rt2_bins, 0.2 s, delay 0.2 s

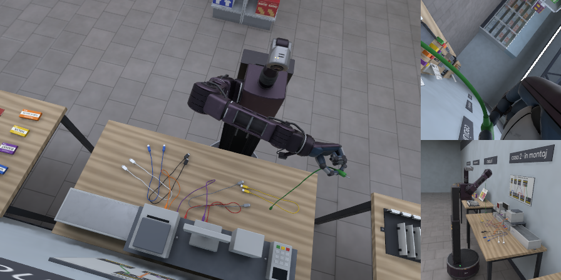R 431 233 1549, 72 68 -9, -69 73 0, 2, tips 16 28 91, 16 47 92, 6 38 53, -8 36 47, -18 35 42. Base. Camera 738 -122 2210, -43 -4 -90, -22 97 6

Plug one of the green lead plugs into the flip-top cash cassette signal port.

0 128 128 128 128 128 128 255 128 128 128 128 128 128 128 128 128 128 128 128 128 128 128 128 128 128
